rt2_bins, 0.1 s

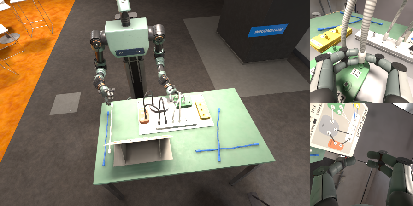R 533 -162 284, 90 44 -1, -17 36 92, 23, tips 0 -20 129, 12 19 131, -12 20 131. L 448 353 86, 80 46 -38, 50 -87 1, 10, tips 0 15 129, 12 -13 130, -12 -12 131. Base. Camera 1305 95 1188, -62 4 -78, 11 99 -4

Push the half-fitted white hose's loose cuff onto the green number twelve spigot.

0 128 128 128 128 128 128 209 128 128 128 128 128 128 128 128 128 128 128 126 128 128 128 255 128 128 128 128 128 128 128 128 128 128 128 128
